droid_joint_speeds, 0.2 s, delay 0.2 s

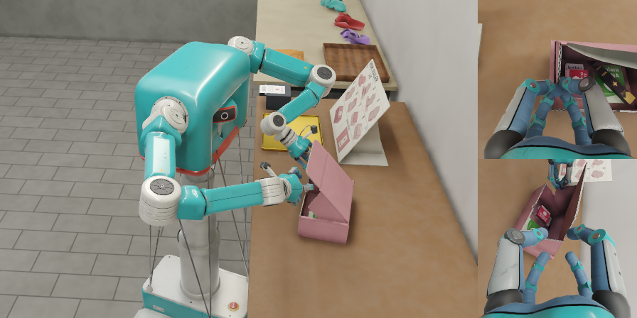R joints 49 79 -56 117 134 -35 11, 423 -179 229, 16 87 -47, 96 -4 26, 39, tips 0 -26 123, 26 0 123, 0 26 123, -26 0 123. L joints 73 30 -90 126 -159 106 76, 420 91 132, 78 8 -62, 54 -60 60, 4, tips 0 10 122, 0 0 114, 0 -7 124, -10 0 122. Torso joints 467. Base. Camera 707 -1413 1174, -30 77 -56, 93 37 2

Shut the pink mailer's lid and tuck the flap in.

[-0.40, -0.32, 0.46, -0.13, 0.08, -0.21, 0.20, 0.69, 0.000, 0.000, 0.000, 0.000, 0.000, 0.000, 0.000, 0.000, 0.000, 0.000, 0.000, 0.000, 0.00, 0.00, 0.00, 0.00, 0.00, 0.00, 0.00, 1.00, 0.000, 0.000, 0.000, 0.000, 0.000, 0.000, 0.000, 0.000, 0.000, 0.000, 0.000, 0.000, 0.001, 0.000, 0.000, 0.00]
